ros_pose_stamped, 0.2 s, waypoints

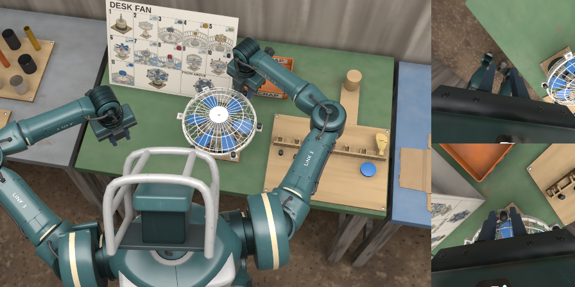R 552 -254 133, 0 0 -100, -75 -66 0, 27. L 406 125 228, 1 1 -100, 33 -94 0, 29. Base. Camera -296 -85 1574, 43 -3 -90, -15 -99 -4
right_pose: {position: {x: 0.5519, y: -0.2543, z: 0.1329}, orientation: {x: 0.911, y: -0.412, z: -0.001, w: 0.001}}
right_gripper: {position: 0.0269}
left_pose: {position: {x: 0.4065, y: 0.1254, z: 0.2278}, orientation: {x: -0.986, y: -0.169, z: -0.005, w: 0.002}}
left_gripper: {position: 0.0292}
base: {forward: 0.0000, left: 0.0000, turn_left: 0.000}

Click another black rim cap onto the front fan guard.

right_pose: {position: {x: 0.5462, y: -0.2580, z: 0.1605}, orientation: {x: 0.914, y: -0.406, z: -0.001, w: 0.001}}
left_pose: {position: {x: 0.4066, y: 0.1251, z: 0.2279}, orientation: {x: -0.986, y: -0.169, z: -0.005, w: 0.002}}
